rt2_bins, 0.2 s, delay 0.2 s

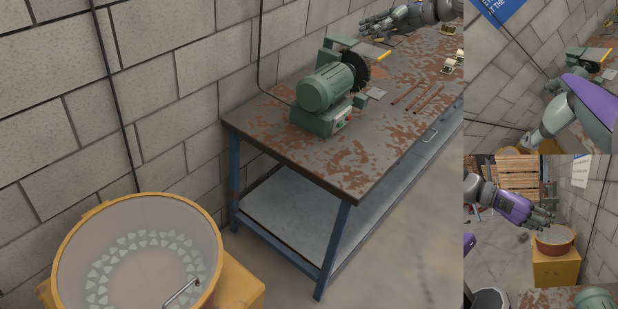R 658 -215 541, 60 71 -37, 63 -71 -32, 93, tips 15 -10 122, 21 103 119, 4 105 123, -13 105 119, -28 101 98. Camera 244 734 933, 53 -53 -66, -71 -70 0

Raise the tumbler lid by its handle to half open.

0 132 136 125 123 126 130 14 128 134 128 128 123 130 128 122 128 128 122 128 128 124 130
